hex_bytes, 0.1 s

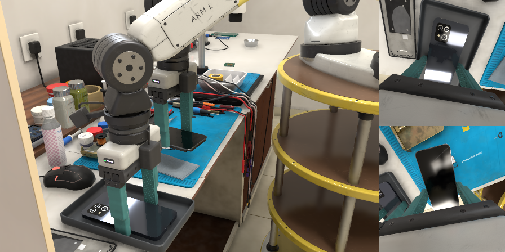R -35 331 700, 0 100 0, 54 0 84, 75. L -95 388 507, 1 100 0, 42 0 91, 78. Camera 1186, -1 41 91, 100 2 0

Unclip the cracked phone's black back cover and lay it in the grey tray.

80080080080080080068D800800800800800800390
